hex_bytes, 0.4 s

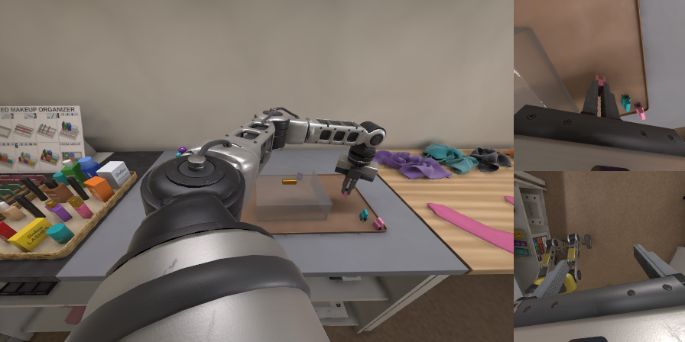R 361 51 -401, 0 100 0, 32 0 -95, 110. L 317 406 453, 0 100 0, 87 0 -50, 7. Base. Head 71 36. Camera 1274, 0 58 81, 100 0 0

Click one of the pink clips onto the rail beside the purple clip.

8008008008008008000006E75344E07F180B9E2FFF800800800800800
